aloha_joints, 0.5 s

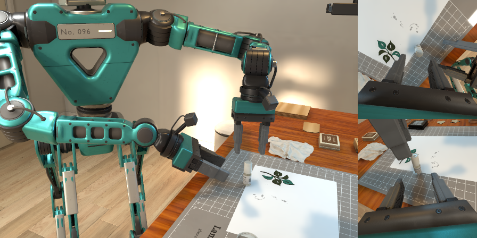R joints 54 -5 -85 72 -137 24 12, 436 275 50, 28 84 -46, 95 -31 1, 60. L joints 55 68 -56 105 78 -86 -166, 443 347 99, 12 -6 -99, -33 -95 2, 50. Torso joints 135. Camera 1064 -43 452, -88 29 -36, 31 95 1
[0.961, 1.192, -0.981, 1.833, 1.357, -1.508, -2.903, 0.53, 0.943, -0.080, -1.487, 1.263, -2.395, 0.417, 0.205, 0.64, 0.135]

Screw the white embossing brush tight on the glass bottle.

[0.792, 1.641, -0.940, 2.109, 1.535, -0.952, -2.982, 0.61, 0.932, 0.082, -1.444, 1.525, -2.462, 0.513, 0.278, 0.64, 0.135]
